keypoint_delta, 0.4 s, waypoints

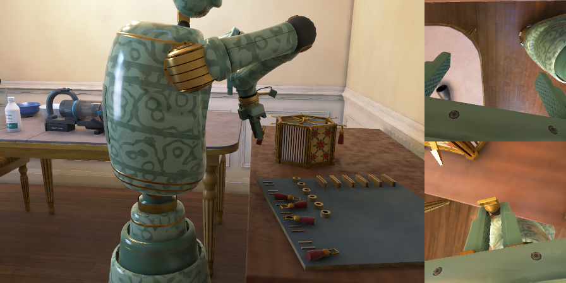R 163 315 1305, 28 95 14, 34 4 -94, 15. L 94 195 1605, 1 100 0, -34 0 -94, 110. Base. Camera 435, 0 25 97, 100 -1 0

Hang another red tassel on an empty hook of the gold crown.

R502504532531487507532485518 L501500499499499500499500500 B500500500
